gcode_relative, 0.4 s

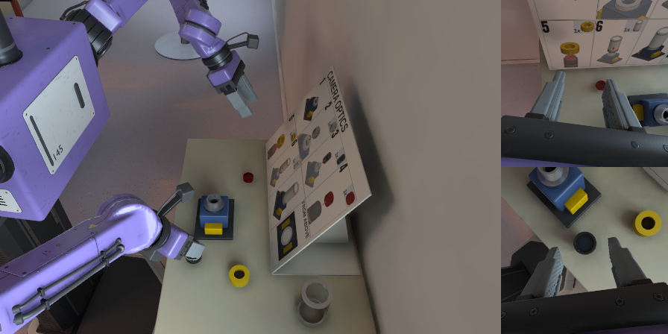R 380 -125 88, 23 46 -86, 89 -45 0, 60. L 461 214 196, 53 -4 -85, -9 -100 -1, 50. Camera 555 -558 749, -8 71 -70, 99 13 3

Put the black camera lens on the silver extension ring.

T1 G91 G1 X7.8 Y15.3 Z-39.3 A-0.2 B0.1 C0.0 S59.5
